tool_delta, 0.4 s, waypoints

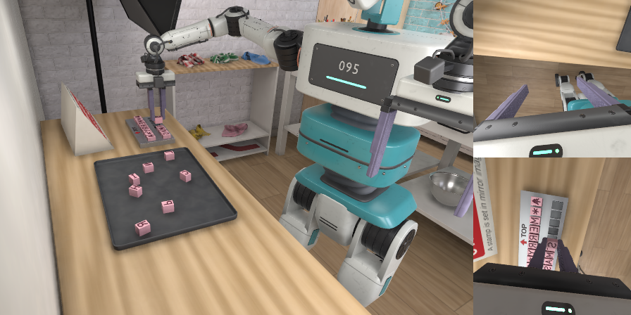R -268 468 1156, 0 100 0, 88 0 48, 27. L 304 275 443, 0 100 0, -68 0 73, 128. Base. Camera 530, 3 48 88, 100 -6 0

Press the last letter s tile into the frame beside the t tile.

R500500502500500501473 L500500500
